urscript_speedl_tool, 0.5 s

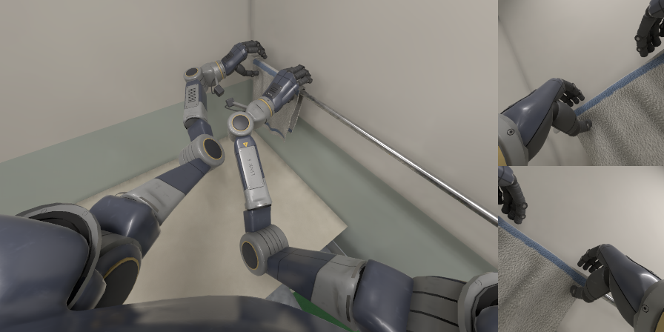R 142 279 497, 69 42 59, 29 -91 30, 44, tips 15 17 124, 21 76 125, 4 76 125, -13 77 121, -28 79 109. L 38 279 656, 81 42 41, -39 91 -16, 44, tips 15 -17 124, 21 -76 125, 4 -76 125, -13 -77 122, -28 -78 110. Base. Head 9 54. Camera 1525, 0 81 58, 100 0 0

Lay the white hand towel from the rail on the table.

speedl(in_tool([0.001, 0.001, 0.001, 0.00, 0.00, 0.00]), a=5) # right
rq_move(155) # right
set_thumb([-0.001, 0.008, 0.000]) # right
set_index([0.000, -0.005, 0.000]) # right
set_middle([0.000, -0.003, 0.000]) # right
set_ring([0.000, -0.009, 0.000]) # right
set_little([0.000, -0.009, 0.000]) # right
speedl(in_tool([0.000, -0.001, 0.001, 0.00, 0.00, 0.00]), a=5) # left
rq_move(155) # left
set_thumb([0.000, -0.008, 0.000]) # left
set_index([0.000, 0.005, 0.000]) # left
set_middle([0.000, 0.003, 0.000]) # left
set_ring([0.000, 0.009, 0.000]) # left
set_little([0.000, 0.008, 0.000]) # left
set_base([0.000, 0.000, 0.000])
set_head([0.00, 0.00])
